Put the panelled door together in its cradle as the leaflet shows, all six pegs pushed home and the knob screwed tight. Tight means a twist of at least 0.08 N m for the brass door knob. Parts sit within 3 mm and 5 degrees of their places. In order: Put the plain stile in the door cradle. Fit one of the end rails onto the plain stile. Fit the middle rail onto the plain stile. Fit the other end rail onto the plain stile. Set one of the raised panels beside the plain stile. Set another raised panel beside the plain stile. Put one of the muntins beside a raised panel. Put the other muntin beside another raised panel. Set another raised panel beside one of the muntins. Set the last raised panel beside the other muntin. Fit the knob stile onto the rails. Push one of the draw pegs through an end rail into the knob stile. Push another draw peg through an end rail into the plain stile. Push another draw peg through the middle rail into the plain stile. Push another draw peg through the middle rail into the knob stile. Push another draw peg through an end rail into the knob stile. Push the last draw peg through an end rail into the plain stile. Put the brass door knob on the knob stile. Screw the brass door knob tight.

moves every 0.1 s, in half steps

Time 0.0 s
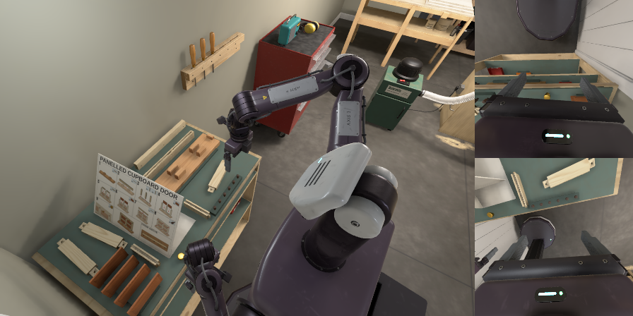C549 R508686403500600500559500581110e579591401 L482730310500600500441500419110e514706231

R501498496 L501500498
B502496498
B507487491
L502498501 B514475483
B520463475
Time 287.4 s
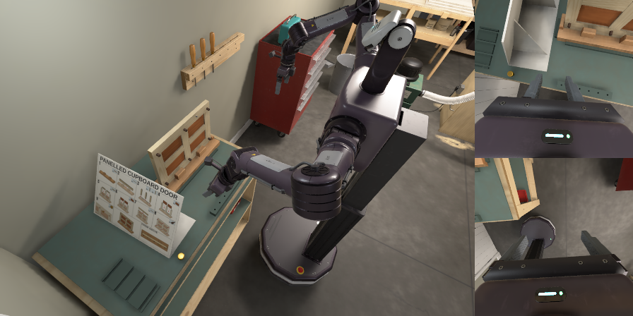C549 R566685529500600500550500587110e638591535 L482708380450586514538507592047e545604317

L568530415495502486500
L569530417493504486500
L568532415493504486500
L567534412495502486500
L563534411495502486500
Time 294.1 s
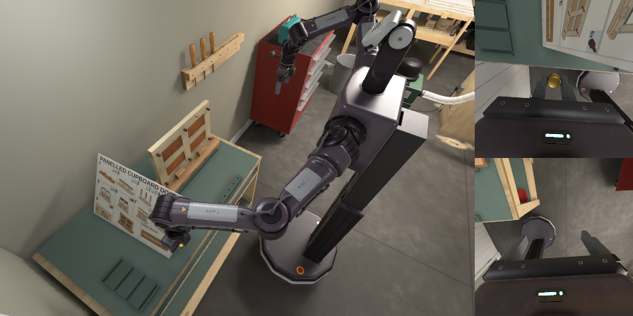C549 R566685529500600500550500587110e638591535 L458731336500600500550500586027e529649324

L506488502e498492501
hold
hold
hold
hold
R504508501e494508498 L504504501e497512503
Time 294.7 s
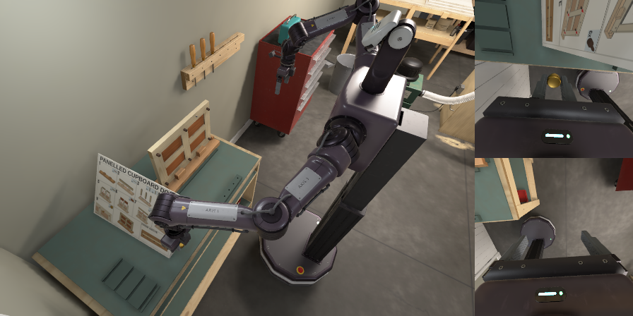C549 R566685529500600500550500587110e638591535 L459730336500600500550500586027e529647324

R504522501e494522498 L504520499e497526503
R504536501e494536500 L504534501e497540505
R502546501e491542502 L502546501e497546505
R502550501e491544502 L502548501e497546505
R504546501e494542500 L504542501e497546503
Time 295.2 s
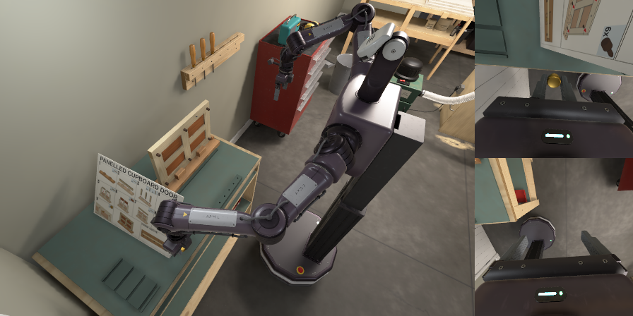C549 R566696529500600500550500587110e637601535 L459741336500600500550500586027e529657324

R504540501e496542501 L504538501e497544503
R504538499e496540499 L504538499e497544503
R504540499e494540498 L502538501e497544503
R504538501e494542498 L504536501e497544503
R501530502e497540497 L504528501e498542501
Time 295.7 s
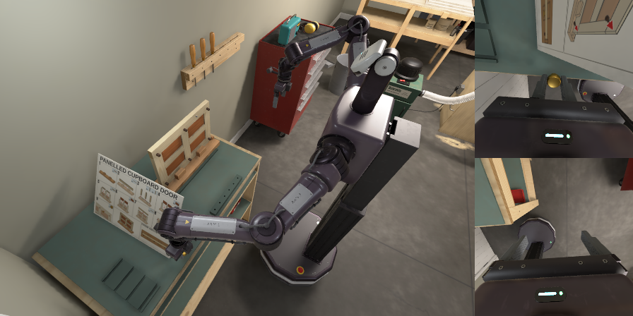C549 R567707528500600500550500587110e637612535 L459752336500600500550500586027e529669324

R502516501e497524497 L504514501e497528503
hold
hold
hold
hold
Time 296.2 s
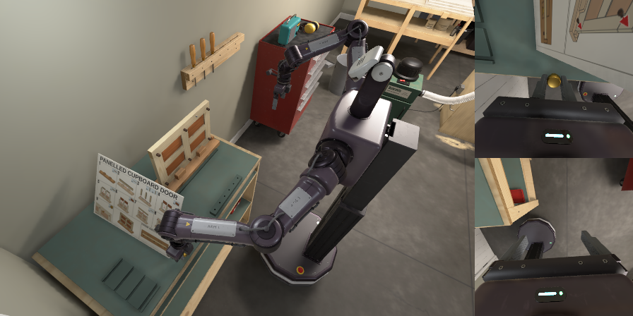C549 R566709528500600500550500587110e638615535 L459754336500600500550500586027e529672324

L503498503499498502500
L510494509501492504500
R504500501 L518490517504484507500
L527484524508476510500
L533480531510470511500
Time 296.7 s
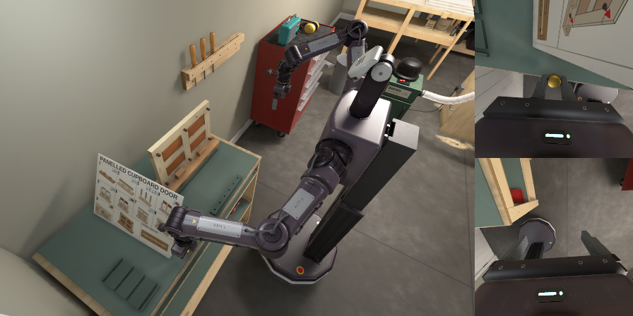C549 R566710528500600500550500587110e638615535 L462753340495600502540500592027e534668318

L535478538511468513500
L537480541513468514500
L537480539513468512500
L535478538516468510500
L533478540516468510500
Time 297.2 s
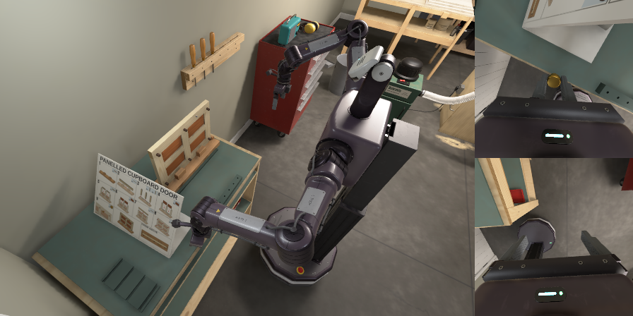C549 R566710529500600500550500587110e638615535 L471748350481598510511492599027e545652310

L532478542516468510500
L528478545518468509500
L523476545518468509500
L521476547518470509500
L518476548518470509500
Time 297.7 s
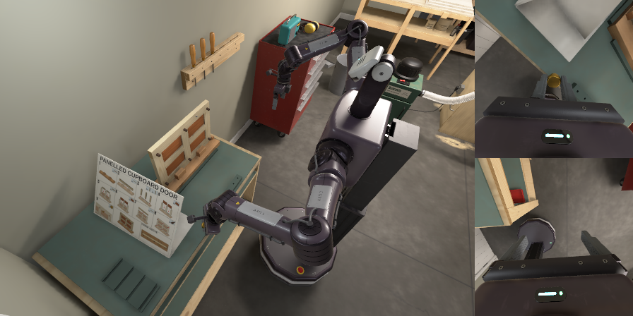C549 R566710529500600500550500587110e637615535 L478742363468593519482475595027e552642308

L511474551521470508500
L509476552521470508500
L507476552521470508500
L505474551521472506500
L503474552523472506500
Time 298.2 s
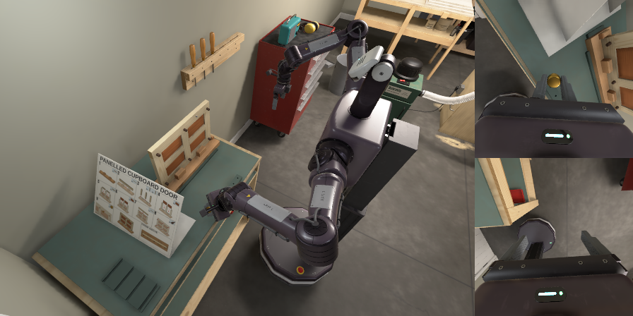C549 R566710529500600500550500587110e637615535 L480735377456586525458455579027e554642308

L501476552525472507500
L501476552526474505500
L498476553526474505500
L496474553526474505500
L496474553526476505500
